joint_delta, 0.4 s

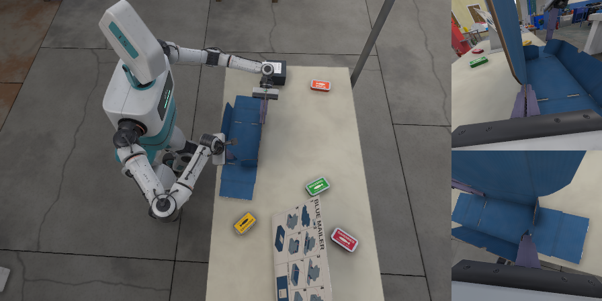R joints 86 52 -88 125 77 -70 69, 428 -119 893, 26 29 -92, 14 -96 -26, 0. L joints 48 33 -41 60 112 -80 -86, 556 127 843, 1 -89 -45, -100 0 -1, 2. Torso joints 318. Base. Camera 553 -804 2208, -10 47 -87, 99 15 -3

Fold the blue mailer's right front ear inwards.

R546421463567362379683545 L497501500502499503502498 T498 B500500500
